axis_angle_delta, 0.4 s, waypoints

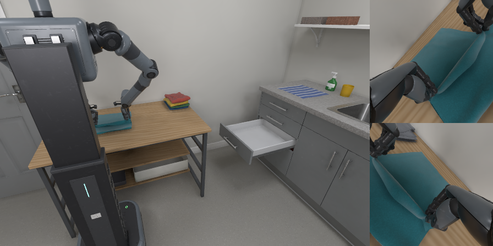R 494 -229 832, -16 -4 -99, 97 20 -16, 0, tips 16 34 123, 23 47 124, 6 49 125, -13 48 121. L 496 -3 829, -16 4 -99, -94 30 17, 0, tips 13 -43 122, 23 -43 122, 6 -55 126, -13 -48 121. Base. Camera -920 -238 1515, 83 -28 -48, -33 -94 -1

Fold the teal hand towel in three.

right position: 0.3 -0.2 -2.0; rotation: -0.32 0.95 0.01 2.8; thumb: 0.6 3.9 -2.0; index: -0.2 -2.3 -1.3; middle: 0.0 -1.3 -0.8; ring: 0.0 0.0 0.0
left position: 0.8 0.1 -1.8; rotation: 0.39 0.92 0.00 3.4; thumb: 1.1 -3.7 -2.2; index: -0.1 1.9 -1.1; middle: 0.0 1.7 -0.9; ring: 0.0 0.0 0.0
base: 0.0 0.0 0.0
